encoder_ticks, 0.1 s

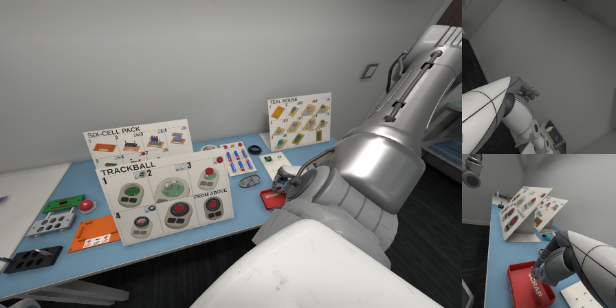R joints 20 116 -108 132 62 44 7, 227 -467 69, 13 39 -91, 92 30 26, 0, tips 17 42 134, 17 63 136, 7 48 68, -11 47 60. L joints 47 11 2 141 -66 -108 85, 458 414 513, 90 42 -9, 42 -91 0, 104, tips 9 10 133, 25 -112 135, 6 -113 135, -11 -113 131. Torso joints 735. Base. Head -46 43. Camera 111 -62 638, 51 -52 -69, -72 -70 0
2270,3372,821,3549,2749,2552,2130,0,17,42,134,17,63,136,7,48,68,-11,47,60,2585,2172,2067,3653,1292,823,3015,104,9,10,133,25,-112,135,6,-113,135,-11,-113,131,735,0,0,2048,1527,2542

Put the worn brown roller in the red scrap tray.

2271,3366,822,3546,2751,2549,2129,0,19,59,128,21,45,128,7,48,68,-11,47,60,2586,2172,2067,3653,1292,823,3014,104,9,10,133,25,-112,135,6,-113,135,-11,-113,131,735,0,0,2048,1529,2542
